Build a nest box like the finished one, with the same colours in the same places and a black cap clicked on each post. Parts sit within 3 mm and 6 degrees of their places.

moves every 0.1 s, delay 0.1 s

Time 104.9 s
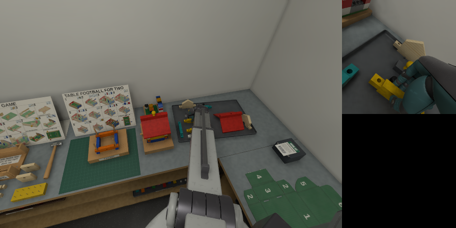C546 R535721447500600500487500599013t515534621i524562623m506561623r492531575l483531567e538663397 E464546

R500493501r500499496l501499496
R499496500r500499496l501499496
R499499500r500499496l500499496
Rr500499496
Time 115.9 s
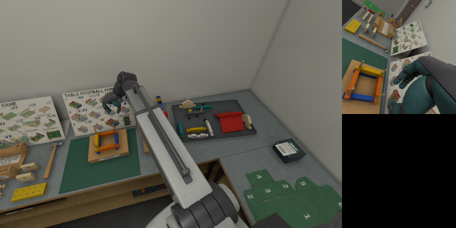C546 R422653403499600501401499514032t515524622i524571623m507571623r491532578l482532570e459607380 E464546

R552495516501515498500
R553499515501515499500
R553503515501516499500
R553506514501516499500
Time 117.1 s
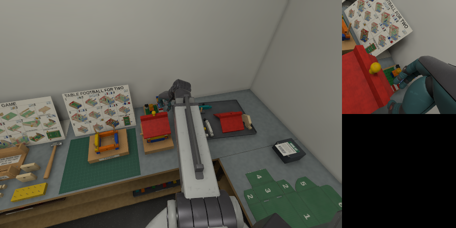C546 R491664419501600502433499575032t515524622i524571623m507571623r491532578l482532570e511615375 E464546

R547529508499515500500
R545531508499515500500
R544534507500516500500
R543535506500516500500
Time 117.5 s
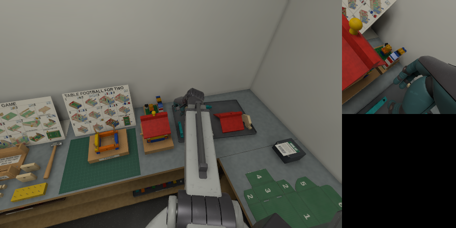C546 R511677422500600501452499588032t515524622i524571623m507571623r491532578l482532570e524624374 E464546

R541537506499515500500
R539540506499515499500
R535542505500516499500
R531543504500515499500
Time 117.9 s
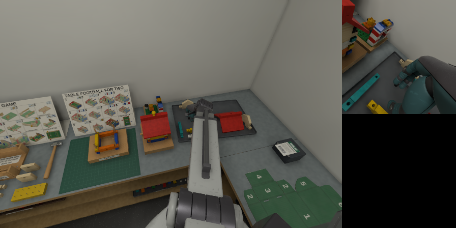C546 R529694424499600500474500597032t515524622i524571623m507571623r491532578l482532570e535637374 E464546

R523540503499510499500
R514535503
R507526502500501499500
R502516501
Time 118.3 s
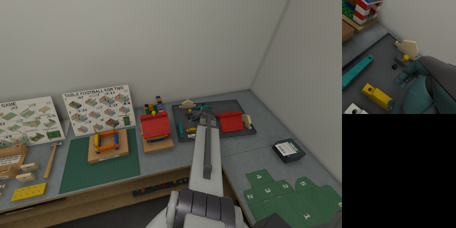C546 R538710425499600500486500599032t515524622i524571623m507571623r491532578l482532570e540651375 E464546

hold
R499502501
hold
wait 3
R498500500
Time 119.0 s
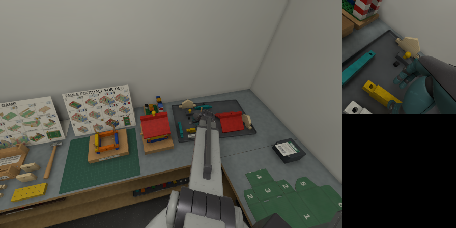C546 R539712425500600500487500599032t515524622i524571623m507571623r491532578l482532570e541654376 E464546

hold
hold
R499501501
hold
hold
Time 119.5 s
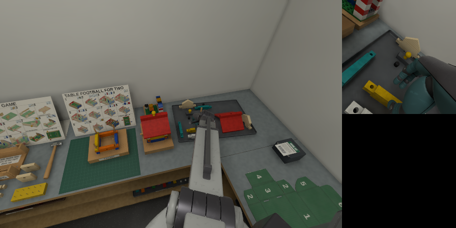C546 R538712425500600500486500599032t515524622i524571623m507571623r491532578l482532570e540654375 E464546

R500505501
R500510501
R499515501
R499518501t500502500m500498500
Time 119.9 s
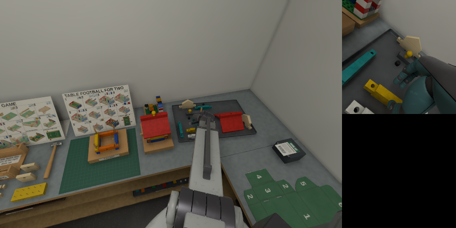C546 R538715425500600500486500599032t515524622i524571623m507571623r491532578l482532570e540656376 E464546

R500516501t500505500i500497500m500495500
R500511501t500508500i500493500m500491500
Rt500510500i500490500m500490500
Rt500503500i500491499m500495500
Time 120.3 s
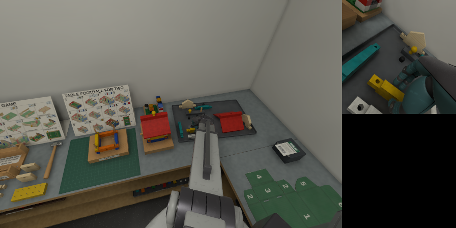C546 R539721426500600500487500599024t515528622i524568623m507566623r491532578l482532570e541662376 E464546

Ri500496500
Rt501503499i499500500m499497499
Rt502513496i499498500m499494498r500499497l501499498
Rt503520493i498493498m499490496r500499496l501499496
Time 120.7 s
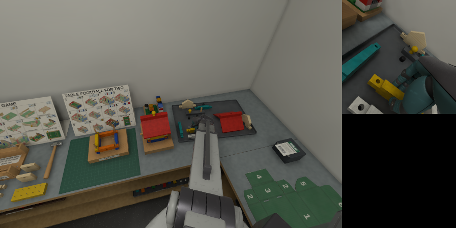C546 R538721426500600500486500599016t515531622i524562623m507562623r491532578l482532570e541662376 E464546

Rt502521491i498490497m500489495r500499496l502499496
R499498501t502520492i498489497m500488495r500499496l502500496
R499495501r500499496l502500496
R499493500r500499496l501499496
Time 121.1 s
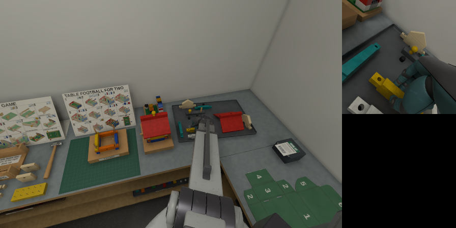C546 R538721426500600500487500599013t515534621i523562623m507561623r491531574l483531565e540662376 E464546

R500495500t501519492r500499496l500499496
R500498501r500499496l500499496
hold
Rr500499496l500500498
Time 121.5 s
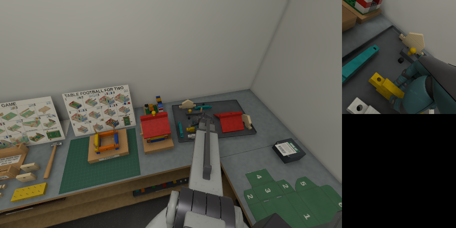C546 R538719426500600500486500599013t515534621i523562623m507561623r492529570l483530560e541660376 E464546

R499499501
R499494500r500500496l500501499
R497486500500501500500
R492474500500503500500
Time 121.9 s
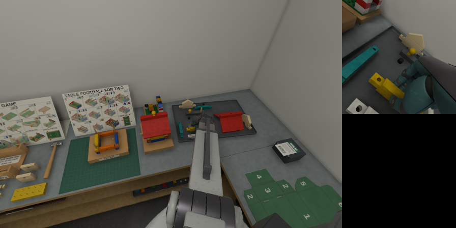C546 R538718426500600500486500599013t515534621i523562623m507561623r492528567l483530558e540659376 E464546

R486464499500505500500m498488495r500500497
R479458499500508499500
R472455499500510499500
R467456500500511499500
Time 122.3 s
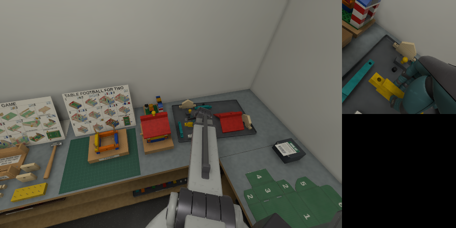C546 R533703425500600500494500600013t515534621i523562623m506561623r492529565l483531557e534647374 E464546

R464458501500511500500
R462460502500512499500
R460462502500512499500
R458464503500512499500
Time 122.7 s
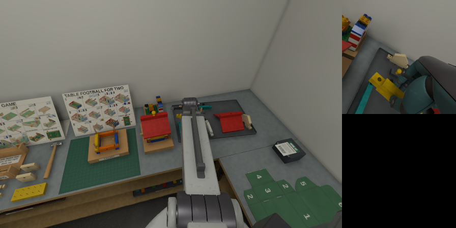C546 R518684425502600500512500599013t515534621i523562623m505561623r492529565l483531557e517631372 E464546

R457467502499512499500t500519493i500490498
R455469502499512499500
R453470502500512499500
R452472501500512499500i499492498
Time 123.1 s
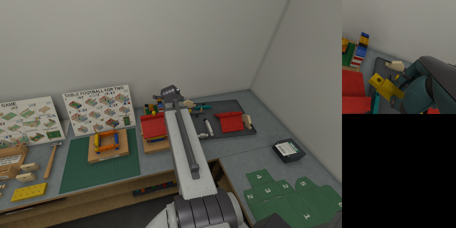C546 R499668425504600499530499595013t514533622i524561623m505561623r492529565l483531557e497619374 E464546

R451475500500513499500t501517494i499495499m500490496
R450479499500513499500t502516494i499496499
R449482498500513500500t502515495m500491496
R447486496501513500500t502514495i499497499
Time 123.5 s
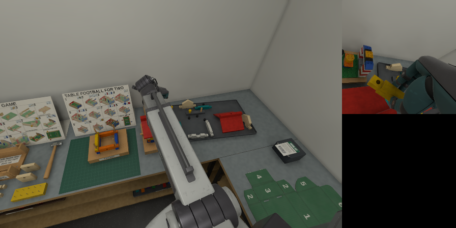C546 R477657425506600499548498587013t513533622i524560622m506561623r492529565l483531557e474610376 E464546

R446490495501513500500
R446495493500514500500t501513495
R447500491500514500500t501514495
R448506488501514501500t501515495i499495499
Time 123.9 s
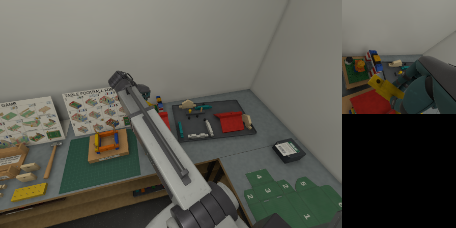C546 R454652422506600500566496575013t514533622i523561623m506561623r492529565l483531557e449606378 E464546

R449511485501514501500t502516494
R452516483500513501500
R455521482500512501500
R458528481500512501500
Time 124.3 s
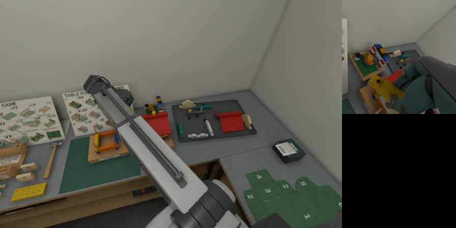C546 R431656415506600500580495559013t514533622i523561623m506561623r492529565l483531557e425609377 E464546

R462532480500512501500
R467536481500512501500
R472538481499511501500
R480536485499509501500
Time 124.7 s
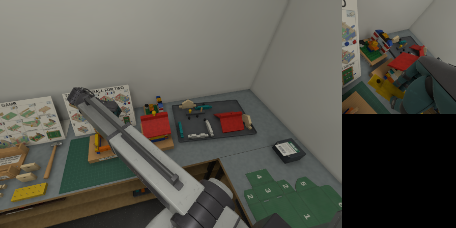C546 R414670406505600501590495543013t514533622i523561623m506561623r492529565l483531557e407621373 E464546

R488531490499507501500
R494522495499504500500
R498514498
R500506500
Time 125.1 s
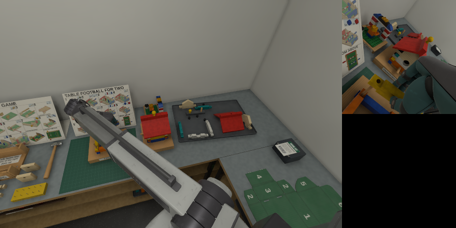C546 R408684400505600500594495533013t514533622i523561623m506561623r492529565l483531557e399633372 E464546

R501501501500500501500
hold
hold
hold
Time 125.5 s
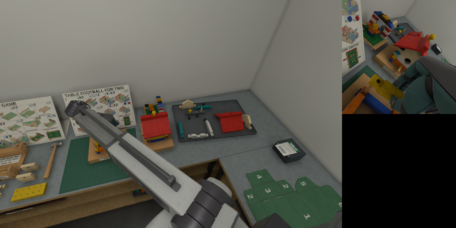C546 R407686400504600499594496533013t514533622i523561623m506561623r492529565l483531557e400634372 E464546

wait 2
R502499502
hold
R501500501
hold
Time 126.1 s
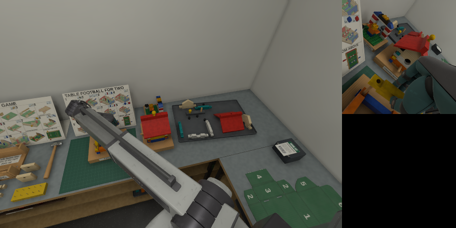C546 R408686400504600499594496533013t514533622i523561623m506561623r492529565l483531557e400634372 E464546

hold
R501500501500502500500
R502501501499504500500
R502502501499504501500
R502502501499503501500
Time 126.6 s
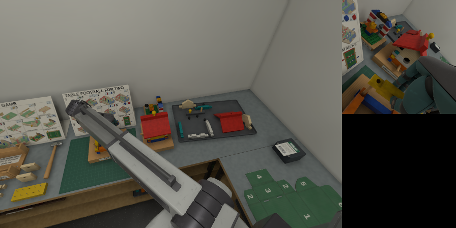C546 R408686400504600499595496529013t514533622i523561623m506561623r492529565l483531557e400634373 E464546

R502502501499502500500
R501502501
R500502501
R500502501
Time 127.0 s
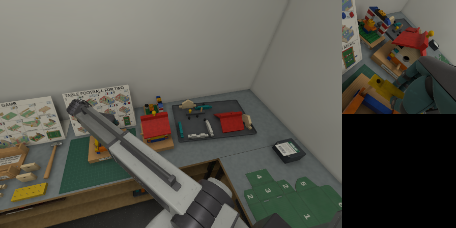C546 R408687400504600498596497527013t514533622i523561623m506561623r492529565l483531557e400635374 E464546

R501506501
R501508501
R501506501
hold
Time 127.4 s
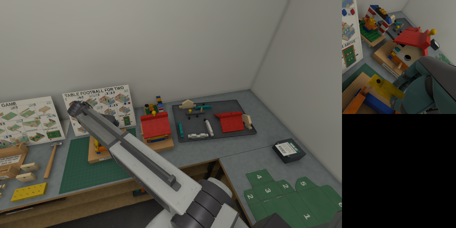C546 R408690400504600498596497527013t514533622i523561623m506561623r492529565l483531557e400637374 E464546

hold
hold
R500507501
R500515501
R500518501500500501500
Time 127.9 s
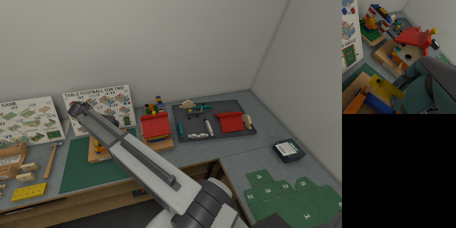C546 R408691400504600498596497527013t514533622i523561623m506561623r492529565l483531557e400639375 E464546

R501518500
R501517500
R500516501
R501514501
